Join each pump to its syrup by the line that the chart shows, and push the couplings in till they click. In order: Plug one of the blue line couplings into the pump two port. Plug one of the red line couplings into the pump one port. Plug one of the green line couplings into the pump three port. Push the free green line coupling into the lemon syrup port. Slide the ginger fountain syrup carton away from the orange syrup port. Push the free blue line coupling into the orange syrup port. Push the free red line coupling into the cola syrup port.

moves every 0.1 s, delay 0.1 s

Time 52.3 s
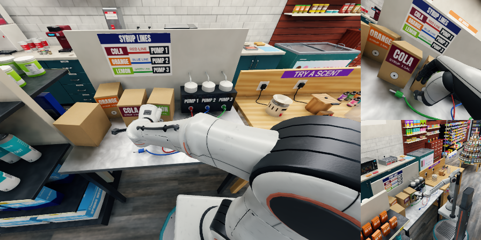C545 R450631373487590541499459591031t521540676i534593678m509593678r486557594l470555584e533533261

R499504502
R501499501
hold
hold
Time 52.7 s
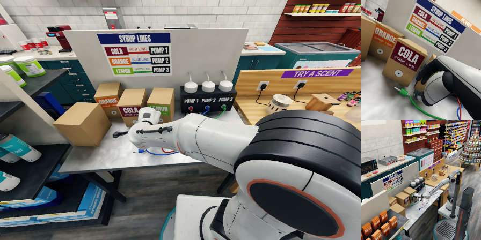C545 R448635374485590540497459591031t521540676i534593678m509593678r486557594l470555584e530534264

hold
hold
R502499501
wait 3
R495507501501496502500
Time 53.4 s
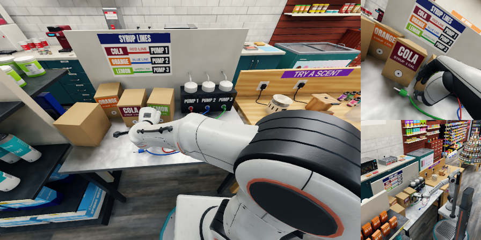C545 R449635374485590540497459591031t521540676i534593678m509593678r486557594l470555584e530534264

R490516503501492504500
R489525505500491504500
R491527504499492504500
R495526501500495503500
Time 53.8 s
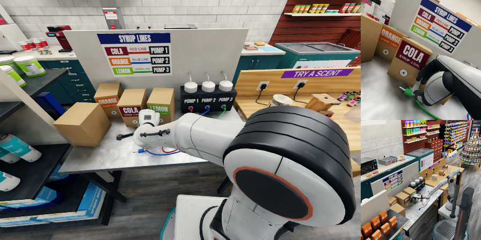C545 R444642376478590539491458590031t521540676i534593678m509593678r486557594l470555584e527534267

R499520499500498502500
R501512498497500500500
R502504498495501499500
R502501498494500499500
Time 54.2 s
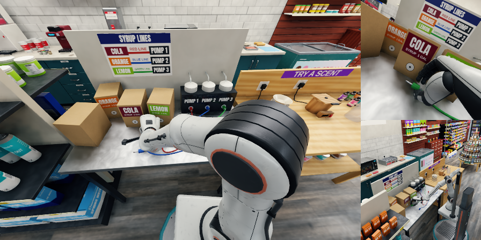C545 R443651376475590536488461591030t522542676i534593678m509593678r486557594l470555584e523536272

R501500497493500499500t499497501
R501500497492500499500t499495501
R501501496493500499500
R501501497493500499500t499494501
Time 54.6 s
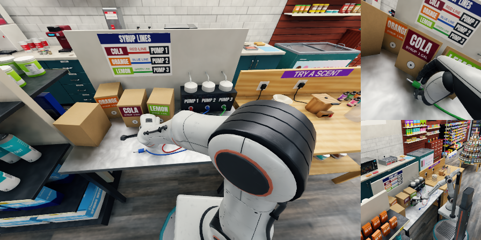C545 R443651374476594526488471595029t522543676i534593678m509593678r486557594l470555584e524535271

R501501497493500499500
R502502497492500499500t499494501
R501502497492499499500t500495501m500499500
R501503497492499499500i500497500
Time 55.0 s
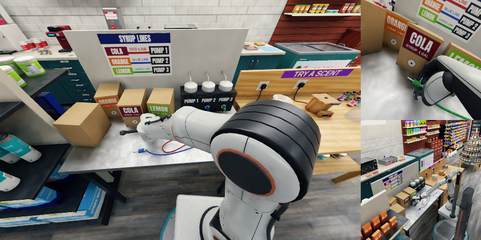C545 R443651373477596516488481597034t521540677i534595678m509594678r486557594l470555584e525535271

R501504497492500499500t501501500
R502503498493500499500t500501500
R502502498493500499500
R502502498493500499500
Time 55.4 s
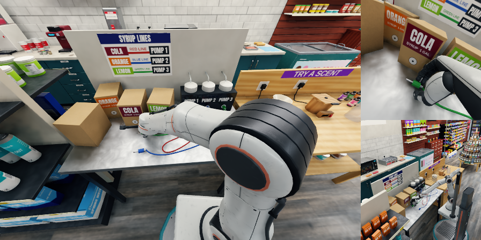C545 R443652371478597505487492599030t521541676i534592678m509593678r486557594l470555584e525536272

R501502498494500499500t500497501
Rt500499500
hold
Rt500501500
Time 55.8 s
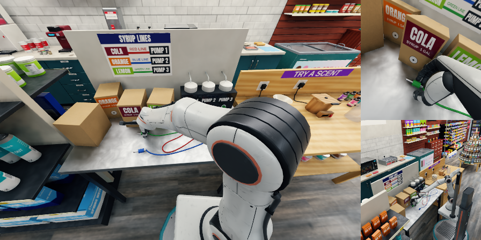C545 R443652371479598498487500599032t521539677i534592678m509593678r486557594l470555584e524536274

hold
R502503498499500500500t500503500i500496500m500497500
R502501498t500506500i500494500m500495500
Ri500494500
Rt500505500i500494500m500496501
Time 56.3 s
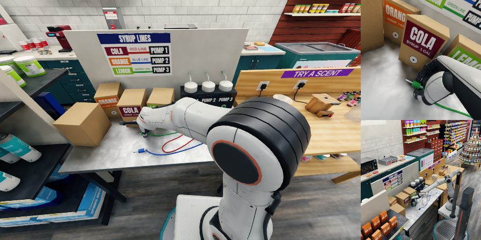C545 R443652371479598498487500599026t521543677i534589678m509591678r486557594l470555584e524536273

Rt500505500i500494500m500496501
Rt500502499i500499499m500495500
R501501498t500500499m500494499
R501500498m500494500
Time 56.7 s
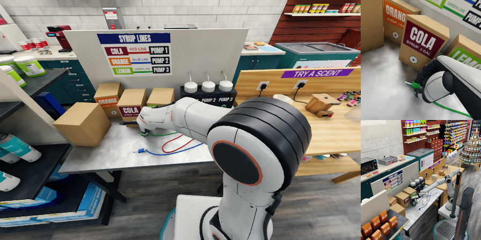C545 R443652371479598497487500599017t521547677i534584679m509586678r486557594l470555584e524536273

hold
R501499499i499500500m500501500
Rt501510498i499496499m499497498r500500498l501501499
Rt502520494i498492497m499493496r500500496l501501496
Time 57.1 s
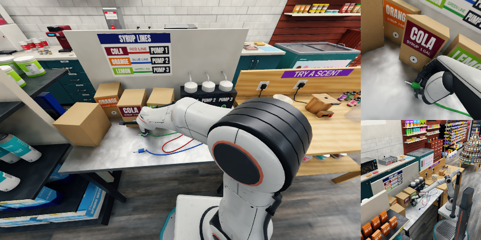C545 R443652370479598497487500599017t521545676i534585678m509581678r486557594l470555584e525536273

Rt503525492i498488496m499488495r500500496
Rt503524492r500500496l501501496
Rt502521493i498490497m500490496r500500496l501501497
Rt502516495i499492498m500492497r500500496l501501497
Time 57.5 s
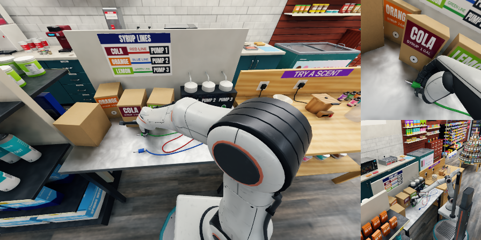C545 R443652370479598497487500599012t521549676i533584677m509581677r486557589l470556580e525536273

R501499500t502517495r500501496l500501497
Ri499491497r500501496l500500497
Rm499491496r499501496l500501497
R501492499
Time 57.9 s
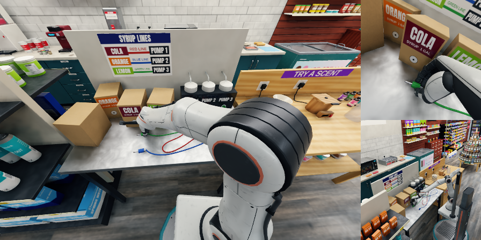C545 R443652370479598497487500599013t521549676i534584678m509581678r487558584l470558576e525536273

R502482498500501500500r499502498l500501498
R504473495500507500500t502519494i498490497r500502498l500501498
R507470491499514499500t502520494m499490496
R509473489498520499500t502522493i498489497m499490495r500502498
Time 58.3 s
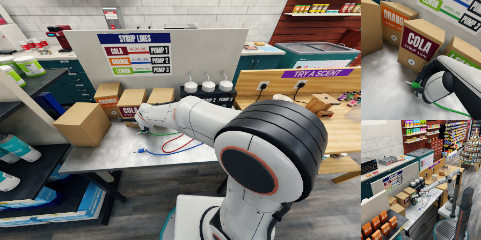C545 R444645370479598498492500600013t521549676i534584678m509581678r486559581l469559573e527535270

R510480489498524499500t503524492i498488496m499488495
R510488490497525499500t503526491i498487495m500487494
R509493490497526499500
R509496490497526499500m499487494
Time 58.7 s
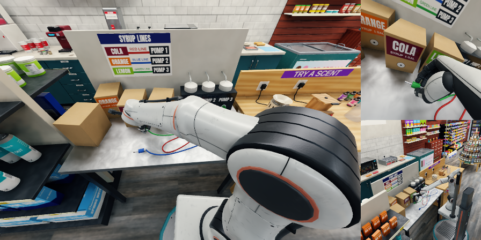C545 R448636366479598503526503597012t521549676i534583678m509581678r486561579l469559572e529534266

R509498491497525499500
R510499491496526499500
R510500491496526499500
R510500491496525500500
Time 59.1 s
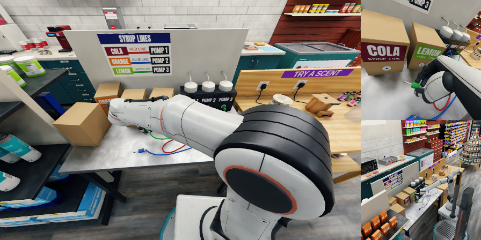C545 R453635362481598507562506578012t520549676i534583678m509581678r486561579l469559572e525535268

R510501491496525501500
R510502491497526501500
R510502492497526501500
R510504492497526501500
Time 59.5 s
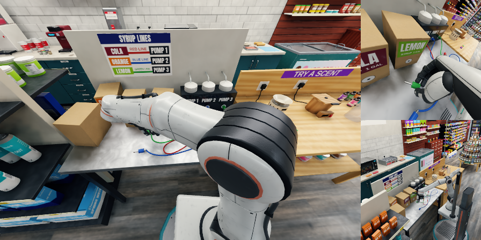C545 R457635358483598510587510548012t520549676i534583677m509581678r486561579l469559572e520536271

R510507493497526501500
R510510496498525502500
R510513501498523503500
R510513508498518502500
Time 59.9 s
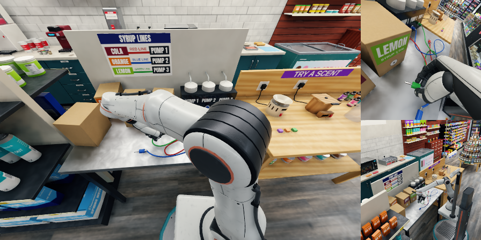C545 R461638356485598514598514512012t520549676i534582677m509581678r486561579l469559572e516539276

R508509516499512501500
R505504514499507501500t503522493i498490497m499489495
R503501506t503518495i498492498m500491496
Rt503520494i498491497m500490495
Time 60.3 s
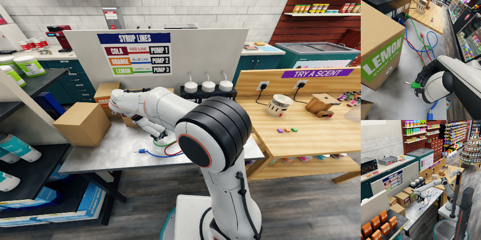C545 R464642361485598515598516491012t520549676i534583677m509581678r486561579l469559572e512541282

Rt503519494m500490496
Rt503522493i498490497m499489495
Rt503525492i498489496m499488494
Rt504527491i498487496m499486494
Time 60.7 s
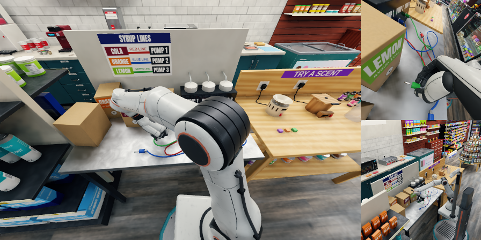C545 R465642362485598515598516491012t520548676i533583678m509581678r486561579l469559572e512541282

R500499498
hold
R501499499t504527490i497487495
hold
